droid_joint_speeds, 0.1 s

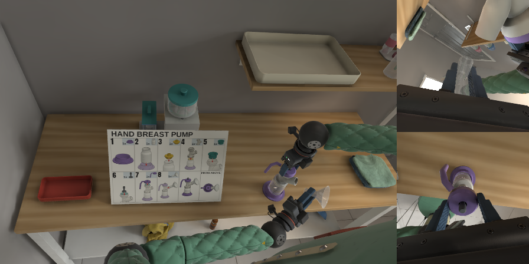R joints 23 73 -59 129 -126 76 50, 458 -377 174, 0 0 -100, 11 -99 0, 55. L joints 28 5 -100 89 -109 -38 72, 353 -417 152, 33 -90 29, 34 40 85, 22. Torso joints 909. Base. Camera 117 240 1014, 55 -33 -77, -37 -92 12

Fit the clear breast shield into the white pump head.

[0.00, 0.00, 0.00, 0.00, 0.00, 0.00, 0.00, 0.59, 0.11, 0.00, 0.02, -0.05, 0.01, 0.01, 0.13, 1.00, -0.001, 0.000, 0.000, 0.00]
